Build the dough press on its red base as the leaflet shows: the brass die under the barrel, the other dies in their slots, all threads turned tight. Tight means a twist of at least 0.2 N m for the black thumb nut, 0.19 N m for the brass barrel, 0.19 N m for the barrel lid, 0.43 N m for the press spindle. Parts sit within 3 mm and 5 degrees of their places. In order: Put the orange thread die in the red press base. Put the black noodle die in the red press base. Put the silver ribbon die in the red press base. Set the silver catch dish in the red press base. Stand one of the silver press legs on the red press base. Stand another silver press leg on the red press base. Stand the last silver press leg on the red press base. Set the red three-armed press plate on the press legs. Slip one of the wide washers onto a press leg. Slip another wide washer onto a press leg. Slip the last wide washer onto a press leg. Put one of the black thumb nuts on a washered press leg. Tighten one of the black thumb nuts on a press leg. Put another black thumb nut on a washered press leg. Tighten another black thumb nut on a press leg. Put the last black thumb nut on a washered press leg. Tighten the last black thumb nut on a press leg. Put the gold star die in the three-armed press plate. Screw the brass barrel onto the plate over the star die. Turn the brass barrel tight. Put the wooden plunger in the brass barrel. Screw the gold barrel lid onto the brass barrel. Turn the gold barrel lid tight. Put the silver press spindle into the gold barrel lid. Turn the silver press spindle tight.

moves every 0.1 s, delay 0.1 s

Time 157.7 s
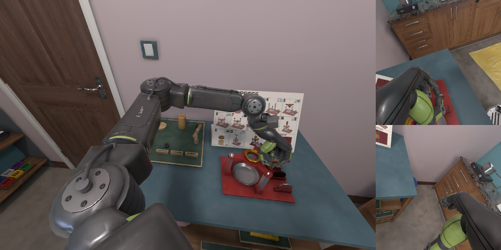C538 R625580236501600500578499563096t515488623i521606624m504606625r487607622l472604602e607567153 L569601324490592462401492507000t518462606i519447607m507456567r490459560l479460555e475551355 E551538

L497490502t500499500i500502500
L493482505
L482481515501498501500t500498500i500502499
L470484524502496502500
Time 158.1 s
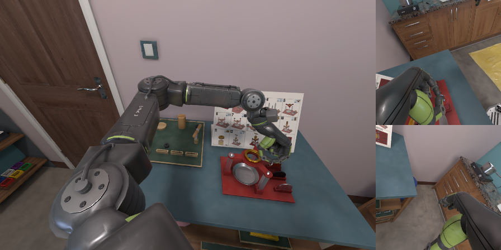C538 R625580236500600500578499563096t515488623i521606624m504606625r487607622l472604602e607567153 L567596326490592462401492507000t518462606i519448608m507456567r490459560l479460555e474550355 E551538

L463489530503495503500
L461493533504495503500e465495497
L461496533504495504500t500498499i500502499
L461497533504494504500l500500499
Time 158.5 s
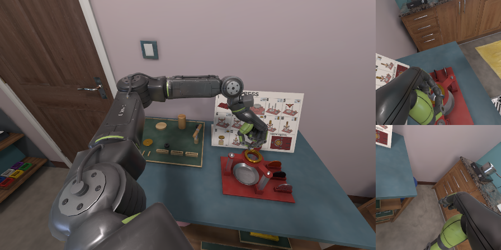C538 R625580236501600500578499563096t515488623i521606624m504606625r487607622l472604602e607568153 L552592339489593466401488498000t518462606i519448607m507456567r490459560l479460555e460549354 E551538

L461499533504493504500t500497499i500503499m500500499
L462500532504493504500r500499499
L462502532505494504500i501504498m500500498l500499499
L461504533505494504500t501496499r499499498
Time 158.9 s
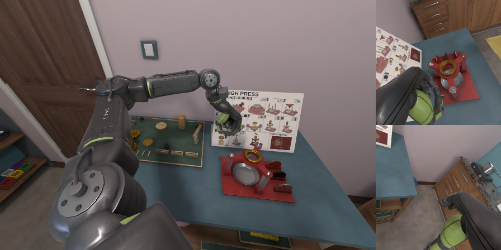C538 R625580236501600500578499563096t515488623i521606624m504606625r487607622l472604602e607568153 L535593354487594470402482487000t518461606i519448608m507456567r490458559l479460554e446550351 E551538

L461506532505493504500t501496498l500499499
L462507532505493504500m500499499l500500499
L462509531505493504500
L463512531505493504500
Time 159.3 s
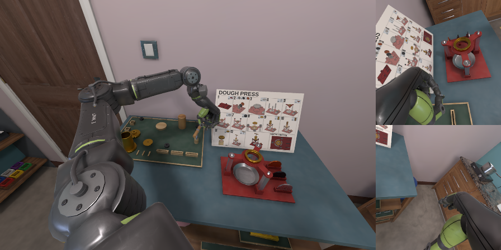C538 R625580236501600500578499563096t515488623i521606624m504606625r487607622l472604602e607568153 L518596369485596475405478476000t518461606i520449608m507456565r490458558l478459553e435553347 E551538

L464515530505493504500
L465519529505493503500
L467523527505493503500
L468528526505493503500
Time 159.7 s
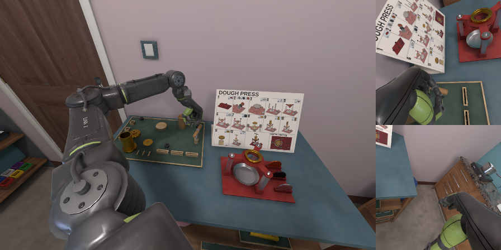C538 R625580236501600500578499563096t515488623i521606624m504606625r487607622l472604602e608568153 L502604383482596480410476464000t518461606i520449608m507455565r490458558l478459553e428555343 E551538

L472533523505493503500
L477538518505494502500
L483542513505495502500
L488543509504495502500
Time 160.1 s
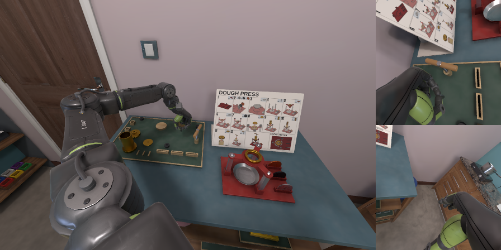C538 R625580236501600500578499563096t515488623i521606624m504606625r487607622l472604602e608568153 L491620393480597485415475453000t518461606i520449608m507455565r490458558l478459553e424557341 E551538

L494537504503496501500
L497527501
L499513499
L500503499
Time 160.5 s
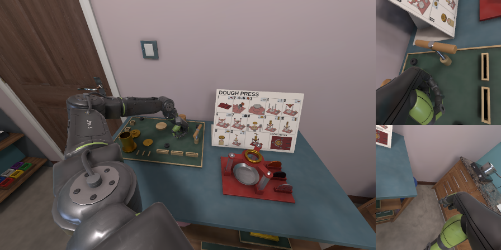C538 R625580236501600500578499563096t515488623i521606624m504606625r487607622l472604602e608568153 L488635395479597486418475449000t518461606i520449608m507455565r490458558l478459553e425558342 E551538

L500499499501500500500
hold
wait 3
L500498498
L501498498
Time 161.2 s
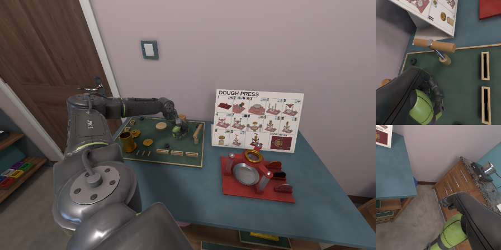C538 R625580236501600500578499563096t515488623i521606624m504606625r487607622l472604602e608568153 L488636395479597487418476449000t518461606i520449608m507455565r490458558l478459553e426558342 E551538

hold
hold
hold
L501499497
L502500495
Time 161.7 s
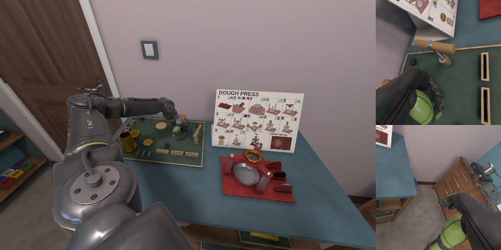C538 R625580236501600500578499563096t515488623i521606624m504606625r487607622l472604602e608568153 L489635395479597487418476449000t518461606i520449608m507455565r490458558l478459553e426558342 E551538

L502501495
L500503497
L500505499
L500506499
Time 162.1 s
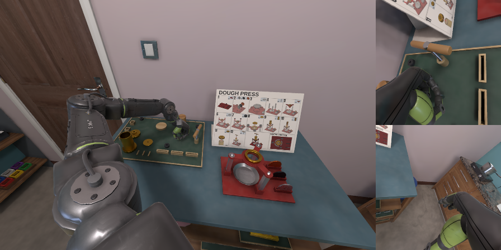C538 R625580236501600500578499563096t515488623i521606624m504606625r487607622l472604602e608568153 L489636393479597487418476449000t518461606i520449608m507455565r490458558l478459553e425558342 E551538

L500507499
L499507499
hold
L500500499
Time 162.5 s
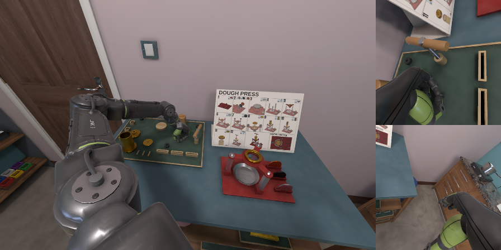C538 R625580236501600500578499563096t515488623i521606624m504606625r487607622l472604602e608568153 L489640393479597487418475449000t518461606i520449608m507455565r490458558l478459553e426559342 E551538

hold
hold
Lt500497499i500503498
Lt500499500i500501500
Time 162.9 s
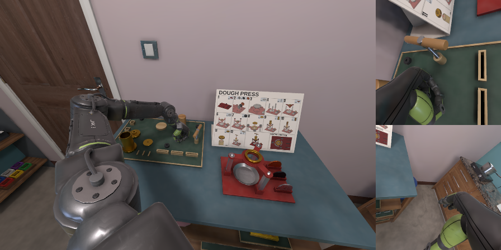C538 R625580236501600500578499563096t515488623i521606624m504606625r487607622l472604602e608568153 L489640393479597487418476449000t518461606i520449608m507455565r490458558l478459553e427559342 E551538

Lt500501500i500499500
Lt500503500i500497500
Lt500505500i500495499
Lt499513499i498483499m500501504r500502503l501502502
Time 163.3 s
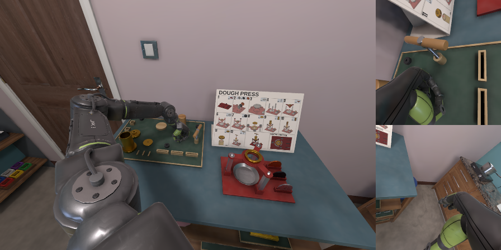C538 R625580236501600500578499563096t515488623i521606624m504606625r487607622l472604602e608568153 L489640393479597487418476449000t518463606i519446608m507455565r490458558l478459553e427559342 E551538

Lt500510500i498486500m500500506r501503504l500501504
Lt500507501m500500506
Lt500502501m500501505r500500505l500500503
Lm500501504
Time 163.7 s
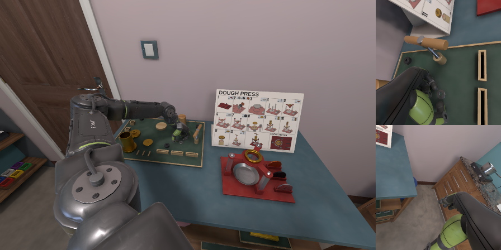C538 R625580236501600500578499563096t515488623i521606624m504606625r487607622l472604602e608568153 L489640393479597487418476449015t517474607i517432607m507456571r490461562l478460556e427559342 E551538

Lr500499503l500500502
hold
Lr500500501l501500501
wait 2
L499490499500499494500l500501501
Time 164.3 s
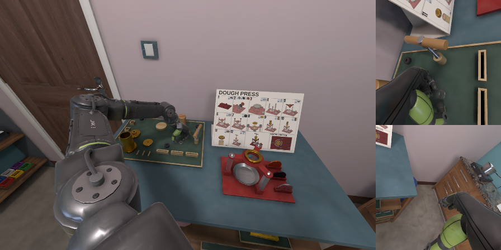C538 R625580236501600500578499563096t515488623i521606624m504606625r487607622l472604602e608568153 L489640393479597487418476449015t517475607i517432607m507457574r490460566l479460559e427559342 E551538

L498483499501499488500
L498482499501499485500
L500487498501499486500
L501498498501500488500
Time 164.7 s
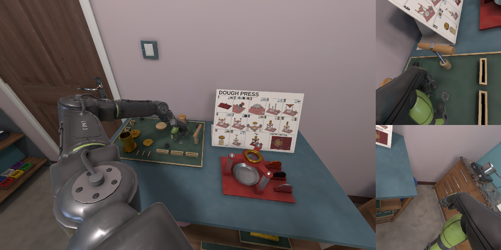C538 R625580236501600500578499563096t515488623i521606624m504606625r487607622l472604602e608568153 L490635394497599488415491447015t517475607i517432607m507457574r490460566l478461560e421558339 E551538

L501507498500500490500
L500506499500499494500
hold
hold
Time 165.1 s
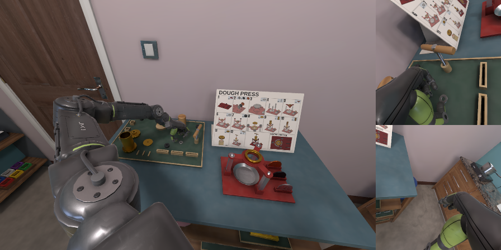C538 R625580236501600500578499563096t515488623i521606624m504606625r487607622l472604602e608568153 L490636393508599489415501447015t517475607i517432607m507457574r490460566l478461560e419558337 E551538

hold
L500503499
L499508500
L499510500
L500510499
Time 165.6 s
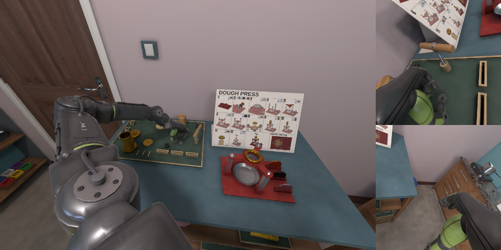C538 R625580236501600500578499563096t515488623i521606624m504606625r487607622l472604602e608568153 L490638393508599489415501447015t517475607i517432607m507457574r490460566l478461560e420558338 E551538

L500510499
L500508499
L500504499
hold
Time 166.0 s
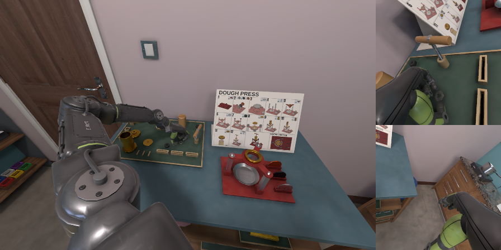C538 R625580236501600500578499563096t515488623i521606624m504606625r487607622l472604602e608568153 L490643393508599489415501447015t517475607i517432607m507457574r490460566l478461560e422559339 E551538

hold
L500500499
Lt500495500i500505501
Li500505500
Li500505500
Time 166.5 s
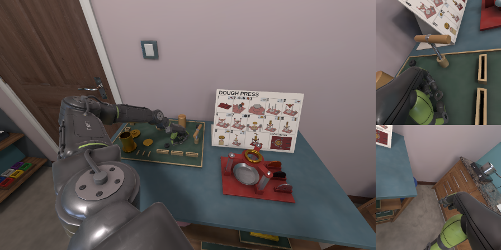C538 R625580236501600500578499563096t515488623i521606624m504606625r487607622l472604602e608568153 L490643394508599489415501447012t517473606i517434608m507457574r490460566l478461560e422559339 E551538

Li501505500
Li501505500
Lt500498500i501505500
Lt500501499i500501499
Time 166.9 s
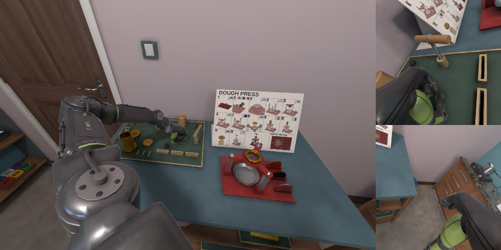C538 R625580236501600500578499563096t515488623i521606624m504606625r487607622l472604602e608568153 L490643394508599489415501447007t517470606i518439608m507457574r490460566l478461560e422559339 E551538

Lt500498498i500503498m500500498r500499498l500499498
Lt500497498m500500497r500500497l501500497
Lt501496499i501504498m500500497r500500497l501499497
Lm500500497r500500497l501499498
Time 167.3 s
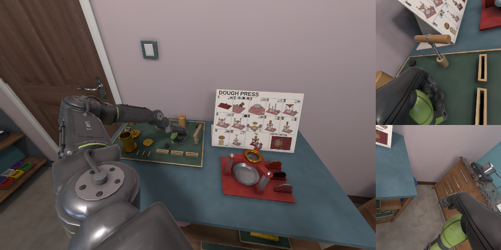C538 R625580236501600500578499563096t515488623i521606624m504606625r487607622l472604602e608568153 L490643393508599489415501447007t517470606i518439608m507457572r490460564l479461557e422559339 E551538

Lt500497499i501505498m500500497r500500497l500500498
Lm500500497r500500497l500500498
L500499499
L500495499m500500497r500499498l500499498
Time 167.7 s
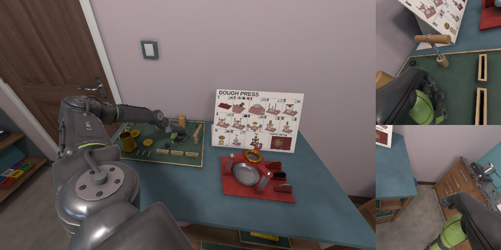C538 R626580236501600500578499563096t515488623i521606624m504606625r487607622l472604602e608568153 L490643393508599489415501447007t518469606i518438608m507456568r490460560l479460555e422559339 E551538

L500490499
L501482499
L502475498m500499498r500499498l500499499
L505464495
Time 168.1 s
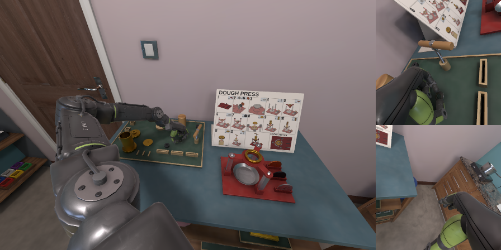C538 R625580236501600500578499563096t515488623i521606624m504606625r487607622l472604602e608568153 L491638393508599489415501447007t518469607i518439608m507456566r490459559l478459553e420558338 E551538

L508454492
L515451486
L521454481
L527459477
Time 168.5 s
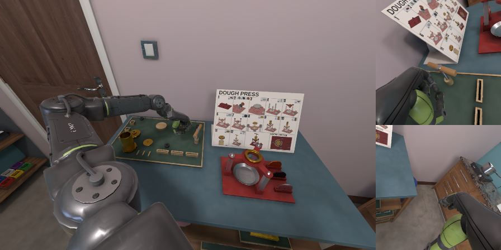C538 R626580236501600500578499563096t515488623i521606624m504606625r487607622l472604602e608568153 L496619389508599489415501447007t518469607i518439608m507455564r490458557l478458552e416556334 E551538

L532464473
L535470469
L537475467
L538480466
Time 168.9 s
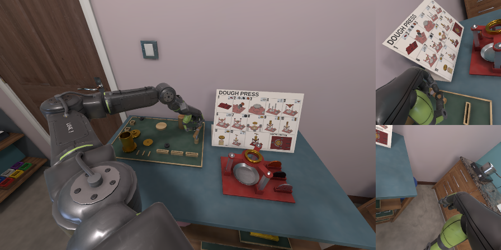C538 R625580236501600500578499563096t515488623i521606624m504606625r487607622l472604602e608568153 L509605377508599489415501447007t518469607i518439608m507455564r490458557l478458552e417556335 E551538

L539483465
L540486465
L540489465500501499500
Re500500499 L540491464e533497519
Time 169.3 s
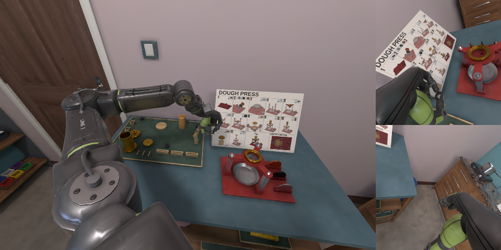C538 R625580236501600500578499563096t515488623i521606624m504606625r487607622l472604602e608568153 L527598362508599489415501447007t518469607i518439608m507455564r490458557l478458552e425556342 E551538

L540493463e538495519
L541494464e542497519
L540497463e546498517
L540499464e549497514
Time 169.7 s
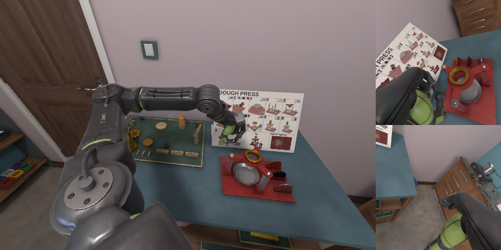C538 R625580236501600500578499563096t515488623i521606624m504606625r487607622l472604602e607568153 L545596346508599489415501447007t518469607i518439608m507455564r490458557l478458552e442555350 E551538

L540501464e551498511
L539503464e553499507
L537506466e552500503
L529510474
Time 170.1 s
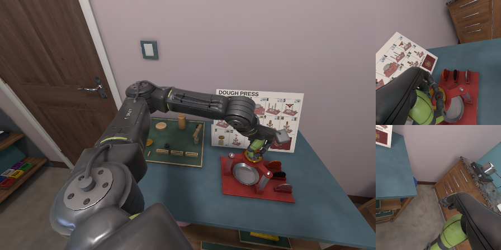C538 R625580236501600500578499563096t515488623i521606624m504606625r487607622l472604602e607568153 L563597331508599489415501447007t518469607i518439608m507455564r490458557l478458552e464554355 E551538

L518513482
L508508491
hold
hold
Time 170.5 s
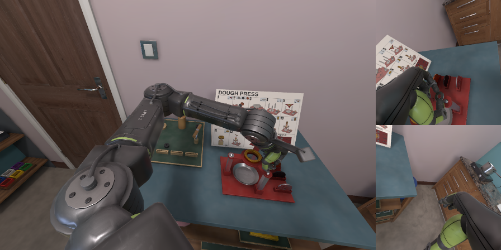C538 R625581236500600500578499563096t515488623i521606624m504606625r487607622l472604602e607567153 L570601324508599489415501447007t518469607i518439608m507455564r490458557l478458552e477556355 E551538

hold
hold
hold
L498500500
L498500501
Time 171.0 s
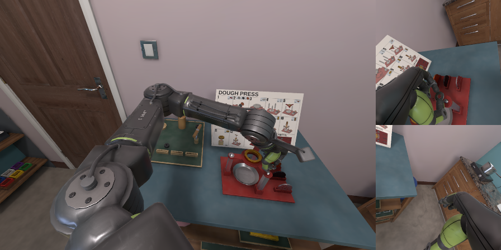C538 R625581236500600500578499563096t515488623i521606624m504606625r487607622l472604602e607567153 L570601324508599489415502447007t518469607i518439608m507455564r490458557l478458552e477556355 E551538

hold
hold
hold
L499500499498500500500
L499500498497500500500
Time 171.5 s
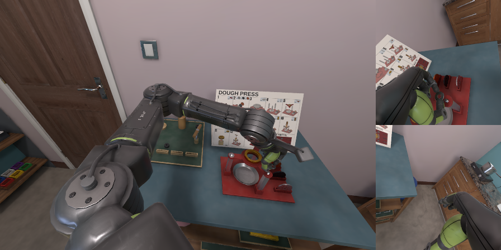C538 R625581236501600500578499563096t515488623i521606624m504606625r487607622l472604602e607567153 L570601325508599489415502447007t518469607i518439608m507455564r490458557l478458552e477556355 E551538

L499501499
L499503500
L499507500
L499510500
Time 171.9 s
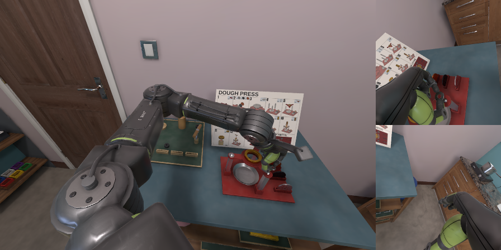C538 R625581236501600500578499563096t515488623i521606624m504606625r487607622l472604602e607567153 L570602324508599487415500447007t518469607i518439608m507455564r490458557l478458552e477557355 E551538

L498512499
L498513499
L499512500
L499511500
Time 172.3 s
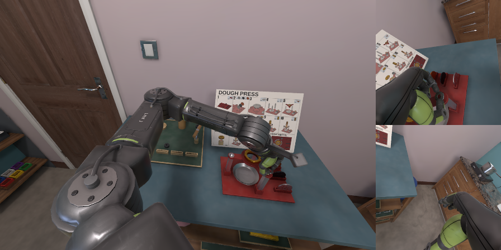C538 R625581236501600500578499563096t515488623i521606624m504606625r487607622l472604602e607567153 L570608324508599487415500447007t518469607i518439608m507455564r490458557l478458552e477560355 E551538

L499506500
hold
hold
Li500503499
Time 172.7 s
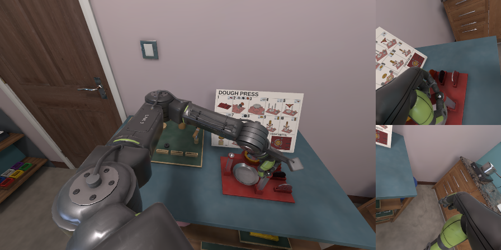C538 R625581236500600500578499563096t515488623i521606624m504606625r487607622l472604602e607567153 L570611324508599487415500447007t518469607i518439608m507455564r490458557l478458552e477561355 E551538

Lt500499500i500501500
Lt500501500i500499500
Lt500504500i500497500
Lt500506500i500495500
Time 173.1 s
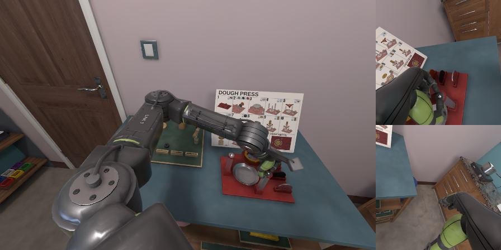C538 R625581236501600500578499563096t515488623i521606624m504606625r487607622l472604602e607567153 L570611324508599487415500447008t518470607i518438608m507455564r490458557l478458552e477561355 E551538

Lt499503500i499495500m500501504r500501503l500502502
L499493500m500501507r500503503l500501503
L499487500m500501507r500501506l501503504
L499485499m499500505l501502503
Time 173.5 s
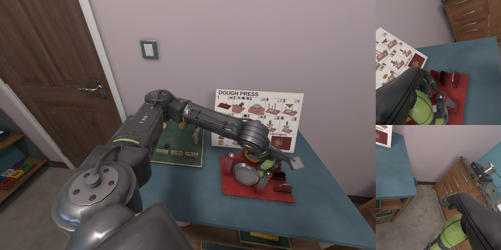C538 R625581236500600500578499563096t515488623i521606624m504606625r487607622l472604602e607567153 L570609324508599487415500447014t517474607i517433608m507457569r490460560l478460555e477561355 E551538

L499487499i500500499m499500503r500500503l501501503
L499492500m500500502r500500502
Lr500500502
Ll500500501
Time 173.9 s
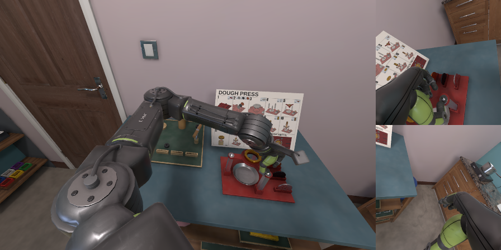C538 R625581236501600500578499563096t515488623i521606624m504606625r487607622l472604602e607567153 L570605324508599487415500447014t517474607i517433607m506457574r491460565l479461558e477559355 E551538

Ll500500501
Li500500501m500500501
Lt501502504i500496507m499500505
Lt501512513i500484515m499498521
Lt502524517i502471516m498477542
Lt499529512i503471509m500445544
